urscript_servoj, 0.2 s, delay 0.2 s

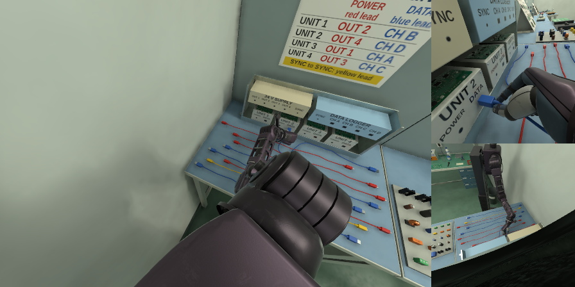R joints 11 11 71 81 -53 -56 119, 177 -662 919, 24 -70 -67, -95 -32 0, 0, tips 13 30 105, 13 47 106, 6 37 62, -8 34 55, -18 33 50. Torso joints 814. Base. Head -45 55. Camera 101 -54 1525, 41 -40 -82, -71 -71 0
servoj([0.1986, 0.1972, 1.2354, 1.4104, -0.9175, -0.9860, 2.0768])
rq_move(255)
set_thumb([0.013, 0.030, 0.105])
set_index([0.013, 0.047, 0.106])
set_middle([0.006, 0.037, 0.062])
set_ring([-0.008, 0.034, 0.055])
set_little([-0.018, 0.033, 0.050])
set_torso([0.814])
set_base([0.000, 0.000, 0.0000])
set_head([-0.7841, 0.9612])

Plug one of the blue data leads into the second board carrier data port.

servoj([0.2101, 0.2185, 1.2311, 1.3645, -0.9330, -0.9751, 2.0990])
set_thumb([0.014, 0.048, 0.098])
set_index([0.017, 0.027, 0.098])
set_middle([0.006, 0.037, 0.059])
set_ring([-0.008, 0.034, 0.052])
set_little([-0.018, 0.033, 0.048])
set_base([0.000, 0.000, 0.0001])
set_head([-0.7825, 0.9607])
